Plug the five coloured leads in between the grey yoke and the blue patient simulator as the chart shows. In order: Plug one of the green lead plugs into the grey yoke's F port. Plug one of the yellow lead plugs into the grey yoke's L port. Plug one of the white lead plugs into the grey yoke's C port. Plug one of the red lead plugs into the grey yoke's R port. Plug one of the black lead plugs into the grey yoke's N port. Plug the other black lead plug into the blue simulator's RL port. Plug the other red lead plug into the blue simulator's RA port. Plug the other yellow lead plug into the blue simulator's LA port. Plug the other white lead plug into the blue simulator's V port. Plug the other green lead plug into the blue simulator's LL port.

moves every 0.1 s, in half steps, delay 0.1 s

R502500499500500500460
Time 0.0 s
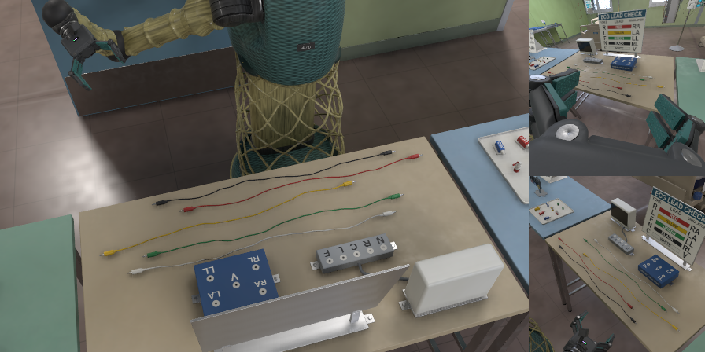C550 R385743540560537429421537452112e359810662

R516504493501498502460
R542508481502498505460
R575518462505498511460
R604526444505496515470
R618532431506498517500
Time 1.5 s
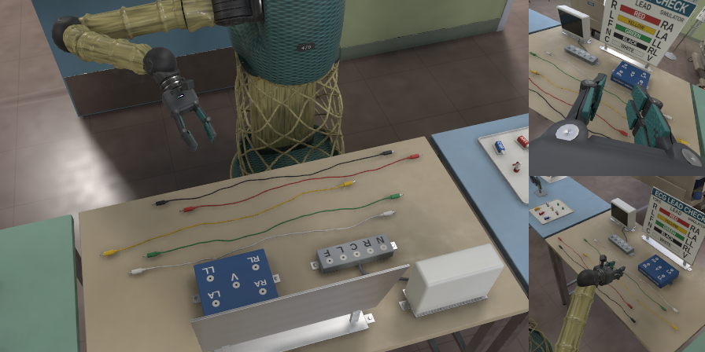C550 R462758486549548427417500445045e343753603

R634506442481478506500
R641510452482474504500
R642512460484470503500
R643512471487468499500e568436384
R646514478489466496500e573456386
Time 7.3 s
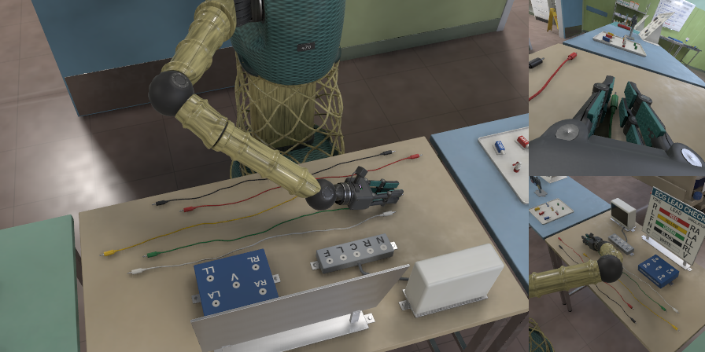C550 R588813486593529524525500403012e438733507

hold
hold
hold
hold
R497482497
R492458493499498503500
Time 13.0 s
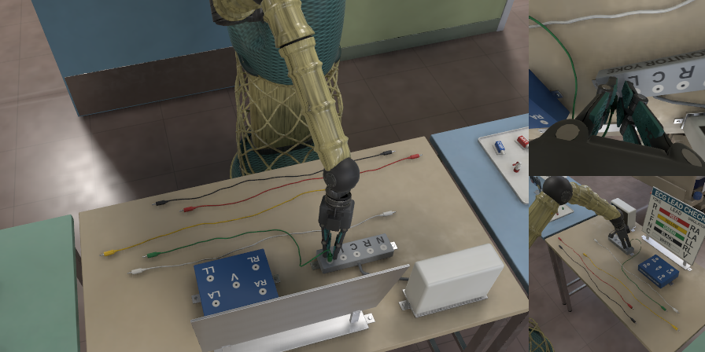C550 R539805435494595471597498474011e503671533

R498518501
hold
hold
hold
hold
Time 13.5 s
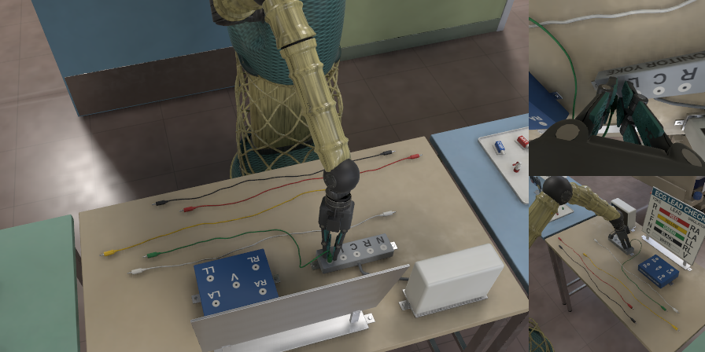C550 R539806435494595470597498474011e503672533

R498504501
R498498501
R498496501
hold
hold
R498496501500500500511
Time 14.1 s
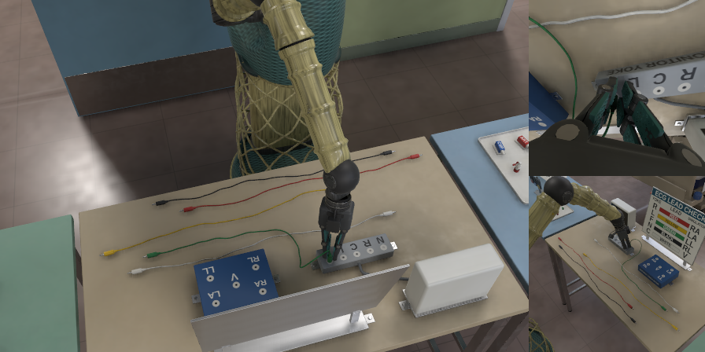C550 R539806434494596472597498474011e502672532

hold
R500498500
hold
R501502502
hold
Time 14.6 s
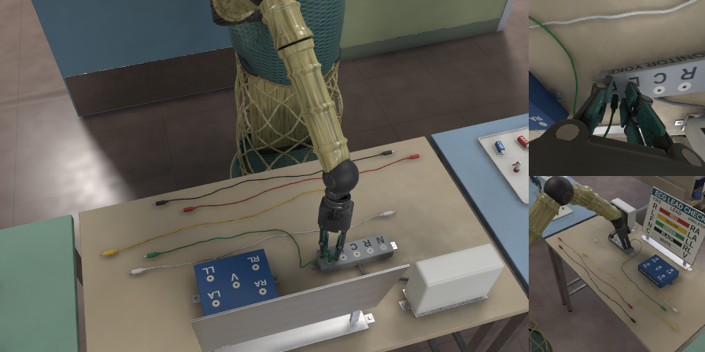C550 R539806434494596472597498474022e502672532

hold
hold
hold
R502478510
R505454522502502499500
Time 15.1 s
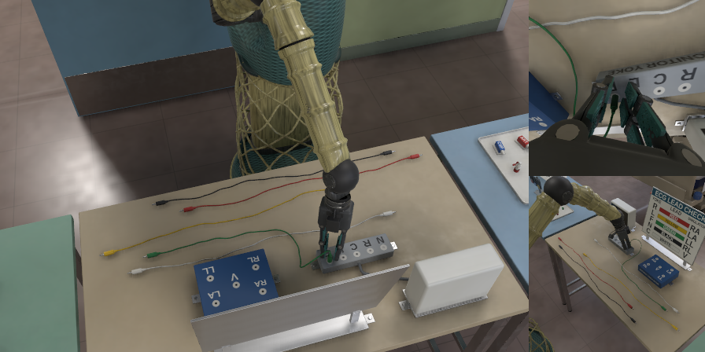C550 R539805435494596472597498474022e502670533

R508438542511508491500
R510438561523514479506
R509450568531518471500
R510464566534520469500
R514474564538522467500
